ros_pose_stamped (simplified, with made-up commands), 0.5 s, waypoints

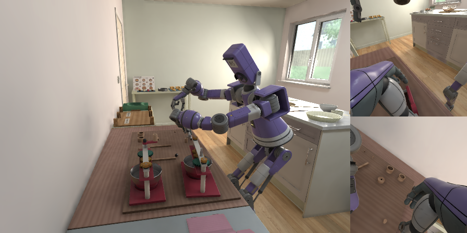R 531 -222 193, 0 1 -100, 100 0 0, 38, tips 15 20 124, 24 73 125, 6 73 126, -10 40 66. L 470 -60 38, -41 16 -90, 26 96 5, 55, tips 15 1 125, 15 -94 125, 6 -44 74, -10 -40 66. Base. Camera 800 1172 542, -17 -95 -28, -99 17 0
right_pose: {position: {x: 0.5314, y: -0.2217, z: 0.1925}, orientation: {x: -0.707, y: -0.708, z: -0.002, w: 0.001}}
right_gripper: {position: 0.0377}
right_thumb: {thumb_x: 0.0149, thumb_y: 0.0205, thumb_z: 0.1241}
right_index: {index_x: 0.0242, index_y: 0.0734, index_z: 0.1255}
right_middle: {middle_x: 0.0062, middle_y: 0.0731, middle_z: 0.1255}
right_ring: {ring_x: -0.0099, ring_y: 0.0404, ring_z: 0.0656}
left_pose: {position: {x: 0.4704, y: -0.0602, z: 0.0377}, orientation: {x: -0.123, y: -0.966, z: -0.056, w: 0.221}}
left_gripper: {position: 0.0550}
left_thumb: {thumb_x: 0.0150, thumb_y: 0.0009, thumb_z: 0.1246}
left_index: {index_x: 0.0152, index_y: -0.0945, index_z: 0.1254}
left_middle: {middle_x: 0.0062, middle_y: -0.0436, middle_z: 0.0743}
left_ring: {ring_x: -0.0098, ring_y: -0.0403, ring_z: 0.0659}
base: {forward: 0.0000, left: 0.0000, turn_left: 0.000}

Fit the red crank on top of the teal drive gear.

right_pose: {position: {x: 0.5313, y: -0.2216, z: 0.1925}, orientation: {x: -0.706, y: -0.708, z: -0.001, w: 0.002}}
right_gripper: {position: 0.0372}
right_thumb: {thumb_x: 0.0147, thumb_y: 0.0209, thumb_z: 0.1249}
right_middle: {middle_x: 0.0060, middle_y: 0.0729, middle_z: 0.1246}
right_ring: {ring_x: -0.0099, ring_y: 0.0406, ring_z: 0.0650}
left_pose: {position: {x: 0.4706, y: -0.0603, z: 0.0271}, orientation: {x: -0.122, y: -0.966, z: -0.056, w: 0.220}}
left_gripper: {position: 0.0494}
left_thumb: {thumb_x: 0.0150, thumb_y: -0.0031, thumb_z: 0.1246}
left_index: {index_x: 0.0154, index_y: -0.0894, index_z: 0.1254}
left_middle: {middle_x: 0.0062, middle_y: -0.0444, middle_z: 0.0742}
left_ring: {ring_x: -0.0099, ring_y: -0.0410, ring_z: 0.0660}
base: {forward: 0.0006, left: 0.0005, turn_left: 0.000}
